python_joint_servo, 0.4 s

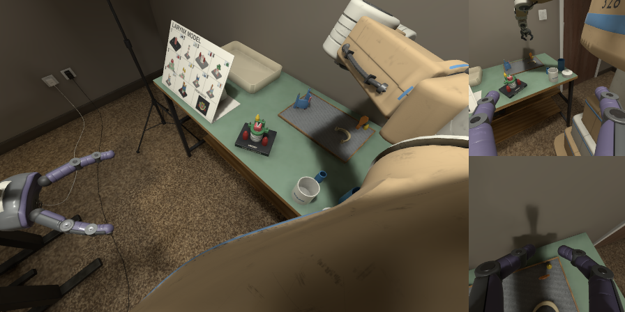R joints 85 25 111 68 26 6 2, 253 -833 210, -12 -70 -71, -98 18 -1, 29, tips 0 -23 146, 0 23 146. L joints 44 41 -32 105 -74 33 130, 310 89 343, -24 -93 -28, -96 26 -5, 126, tips 0 75 146, 0 -74 147. Torso joints 611. Base. Camera 69 -38 667, 46 -28 -84, -53 -85 0
right.servo_j([1.482, 0.445, 1.939, 1.186, 0.448, 0.097, 0.043])
right.gripper.move(0.029)
right.move_thumb(0.000, -0.023, 0.146)
right.move_index(0.000, 0.023, 0.146)
left.servo_j([0.761, 0.710, -0.561, 1.828, -1.300, 0.569, 2.262])
left.gripper.move(0.126)
left.move_thumb(0.000, 0.075, 0.146)
left.move_index(0.000, -0.074, 0.147)
torso.move(0.611)
base.move(0.000, 0.000, 0.000)

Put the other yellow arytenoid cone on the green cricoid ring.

right.servo_j([1.482, 0.444, 1.940, 1.178, 0.448, 0.106, 0.047])
left.servo_j([0.769, 0.707, -0.568, 1.813, -1.304, 0.572, 2.254])
base.move(-0.019, -0.001, 0.000)
